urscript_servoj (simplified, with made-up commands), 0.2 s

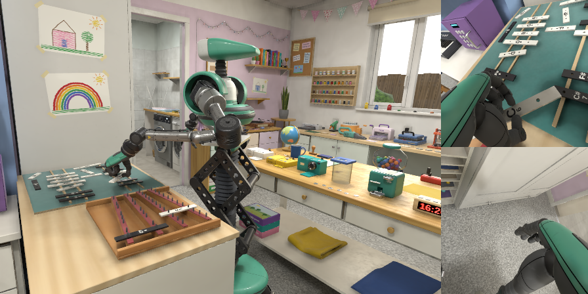R joints -15 8 0 139 0 -98 0, 316 -242 64, -24 -14 -96, 97 1 -24, 96, tips 15 -12 123, 21 106 124, 4 106 125, -13 107 122, -28 104 102. L joints -55 37 50 123 68 -50 5, 281 479 80, 6 -20 -98, -96 -27 -1, 8, tips 18 -30 107, 18 -62 108, 6 -45 62, -10 -42 56, -22 -42 51. Torso joints 321. Base. Camera -434 1376 442, 30 -93 -20, -95 -31 3
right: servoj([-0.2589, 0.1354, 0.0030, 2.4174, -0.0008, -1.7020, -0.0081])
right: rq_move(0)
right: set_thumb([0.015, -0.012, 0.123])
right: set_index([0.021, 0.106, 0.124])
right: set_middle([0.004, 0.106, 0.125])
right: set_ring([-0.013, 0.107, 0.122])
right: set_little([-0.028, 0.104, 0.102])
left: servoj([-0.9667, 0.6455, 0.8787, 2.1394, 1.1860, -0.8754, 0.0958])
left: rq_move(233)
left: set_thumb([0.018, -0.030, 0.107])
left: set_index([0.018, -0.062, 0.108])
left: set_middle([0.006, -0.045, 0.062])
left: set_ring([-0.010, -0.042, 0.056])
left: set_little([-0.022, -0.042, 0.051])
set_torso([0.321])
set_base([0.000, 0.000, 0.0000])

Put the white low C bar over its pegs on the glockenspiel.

right: servoj([-0.2607, 0.1357, 0.0026, 2.4157, -0.0015, -1.6985, -0.0079])
left: servoj([-0.8936, 0.5309, 0.9865, 2.0214, 1.4017, -1.0429, -0.3270])
left: rq_move(255)
left: set_thumb([0.018, -0.038, 0.103])
left: set_index([0.020, -0.054, 0.103])
left: set_middle([0.006, -0.044, 0.063])
left: set_ring([-0.010, -0.043, 0.056])
left: set_little([-0.021, -0.041, 0.052])
set_torso([0.322])
set_base([0.000, 0.000, -0.0002])
